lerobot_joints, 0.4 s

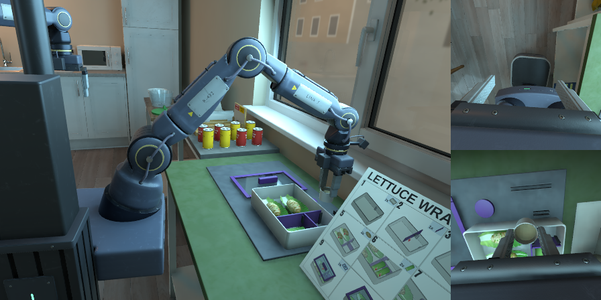R joints 90 25 -6 72 5 63 -14, 31 -718 126, 0 0 -100, -99 -14 0, 43. L joints -37 13 -2 91 -16 88 37, 368 82 344, 0 0 -100, 0 -100 0, 110. Torso joints 482. Base. Camera -677 -254 530, 92 -18 -35, -18 -98 5
{"right_j1.pos": 89.8, "right_j2.pos": 24.8, "right_j3.pos": -6.2, "right_j4.pos": 72.4, "right_j5.pos": 5.0, "right_j6.pos": 62.8, "right_j7.pos": -14.3, "right_grip.pos": 39, "left_j1.pos": -36.8, "left_j2.pos": 12.6, "left_j3.pos": -1.6, "left_j4.pos": 91.3, "left_j5.pos": -15.9, "left_j6.pos": 88.1, "left_j7.pos": 37.4, "left_grip.pos": 100, "t1.pos": 481.9, "forward.pos": 0.0, "left.pos": 0.0, "turn_left.pos": 0.0}

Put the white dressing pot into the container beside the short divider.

{"right_j1.pos": 96.3, "right_j2.pos": 22.1, "right_j3.pos": -6.9, "right_j4.pos": 80.9, "right_j5.pos": 8.1, "right_j6.pos": 57.7, "right_j7.pos": -23.2, "right_grip.pos": 34, "left_j1.pos": -36.8, "left_j2.pos": 12.7, "left_j3.pos": -1.6, "left_j4.pos": 91.2, "left_j5.pos": -15.9, "left_j6.pos": 88.1, "left_j7.pos": 37.4, "left_grip.pos": 100, "t1.pos": 481.9, "forward.pos": 0.0, "left.pos": 0.0, "turn_left.pos": 0.0}
